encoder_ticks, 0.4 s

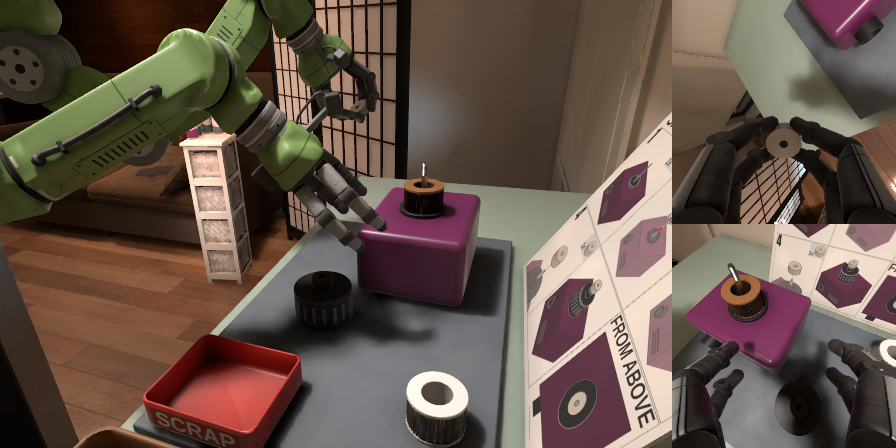R joints -39 1 44 70 143 87 -100, 576 148 149, 62 27 -74, 40 -92 0, 99, tips 18 -58 147, 18 58 147, -18 58 147, -18 -57 147. L joints 24 -4 42 100 125 127 147, 514 443 226, 45 40 -80, -59 -53 -60, 11, tips 19 13 145, 18 -14 145, -18 -13 145, -18 13 145. Torso joints 758. Base. Camera 705 -377 382, -26 87 -42, 96 27 -4
1600,2056,2545,2846,3678,3040,908,99,18,-58,147,18,58,147,-18,58,147,-18,-57,147,2326,1998,2524,3190,3466,3494,3718,11,19,13,145,18,-14,145,-18,-13,145,-18,13,145,758,0,0,2048

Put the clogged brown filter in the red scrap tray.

1586,2303,2456,2648,3702,2985,928,100,18,-58,147,18,58,147,-18,57,147,-18,-57,147,2326,1996,2526,3192,3465,3496,3717,0,17,1,140,22,6,136,-14,6,136,-14,-8,135,758,0,0,2048
